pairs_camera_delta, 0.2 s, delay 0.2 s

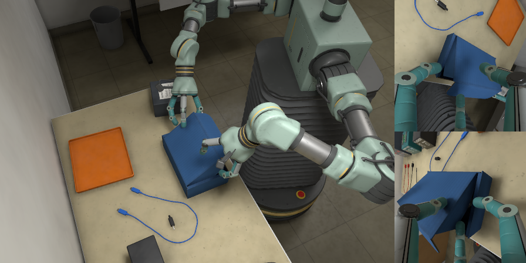R -43 -32 1092, -1 99 15, 2 -15 99, 52, tips 0 -34 147, 29 17 147, -29 17 146. L 59 71 922, -43 37 82, -88 -36 -30, 74, tips 0 45 147, 39 -22 147, -40 -22 147. Base. Camera 978, 1 -58 -81

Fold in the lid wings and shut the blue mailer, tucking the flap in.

R: position x=+0 y=+1 z=+1 rotation rx=+0.3 ry=+0.1 rz=+0.0 grip=-3 thumb thumb_x=+0 thumb_y=+4 thumb_z=-1 index index_x=+0 index_y=+0 index_z=+0 middle middle_x=-1 middle_y=-2 middle_z=+0 | L: position x=-3 y=-41 z=+23 rotation rx=-1.4 ry=-0.3 rz=-20.7 grip=-1 thumb thumb_x=+0 thumb_y=+1 thumb_z=+0 index index_x=+0 index_y=+0 index_z=+0 middle middle_x=+0 middle_y=+0 middle_z=+0 | base forward=+0 left=+0 turn_left=+0.0
